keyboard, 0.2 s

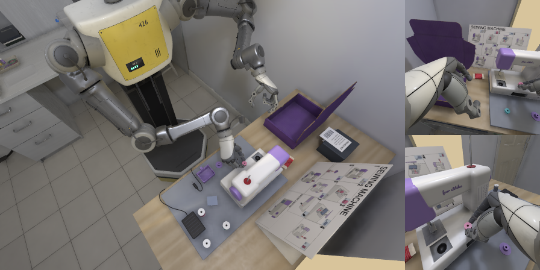R 112 794 314, 56 81 -18, -31 -1 -95, 7, tips 15 31 134, 17 62 135, 7 47 73, -11 45 65. L 211 706 538, -27 81 -52, -89 -1 45, 37, tips 13 -14 127, 16 -88 129, 7 -47 80, -11 -43 71. Base. Camera 901, -7 86 50, 100 8 0

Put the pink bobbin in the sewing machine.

R> d39 f1 w21 q1 x7 thumb 0 1 0 index 0 -2 0 middle 0 1 -3 ring 0 0 -1
